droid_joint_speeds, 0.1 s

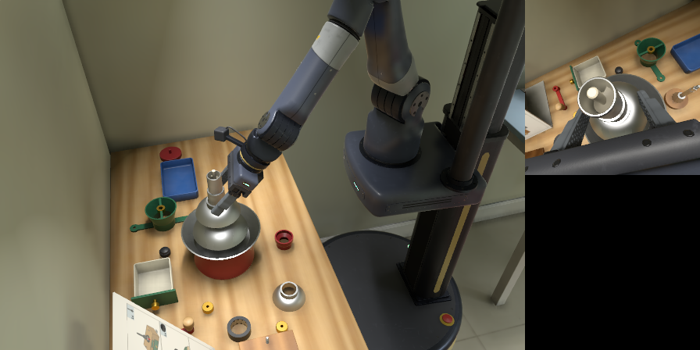R joints -28 31 103 -60 23 -95, 535 172 212, 62 -5 -79, -9 -100 0, 73. Torso joints 524. Camera 533 939 942, -10 -74 -66, -99 15 -3

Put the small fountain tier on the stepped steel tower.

[-0.08, -0.32, 0.11, 0.36, 0.16, -0.34, 0.34, 0.000]
